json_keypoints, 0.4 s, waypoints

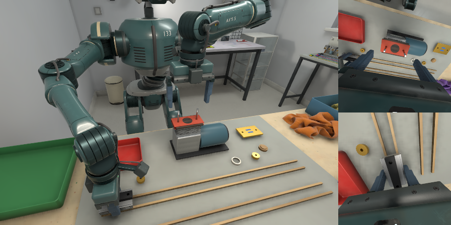R 615 -191 839, 0 2 -100, 100 -1 0, 48. L 454 56 1025, 1 1 -100, -1 100 1, 110. Base. Camera 869 -106 1279, -81 19 -56, 23 97 0
{"right": {"points": [615.1, -192.9, 959.1, 581.6, -190.6, 839.0, 649.3, -191.6, 839.2]}, "left": {"points": [453.3, 54.8, 1144.9, 453.6, 120.9, 1025.5, 454.4, -9.1, 1024.4]}, "base": [0.0, 0.0, 0.000]}

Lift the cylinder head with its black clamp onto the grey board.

{"right": {"points": [614.2, -192.8, 950.6, 587.7, -190.5, 830.5, 641.7, -191.4, 830.7]}, "left": {"points": [453.1, 55.4, 1145.0, 453.4, 121.3, 1025.5, 454.2, -8.7, 1024.4]}, "base": [-0.1, -0.1, 0.000]}
